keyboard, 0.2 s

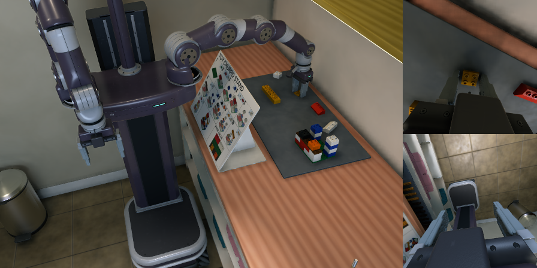R -342 750 766, 0 100 0, -96 0 -27, 94. L 395 953 1344, 1 100 0, 49 -1 -87, 43. Base. Camera 975, -4 66 75, 100 6 0

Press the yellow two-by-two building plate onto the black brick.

L> w1
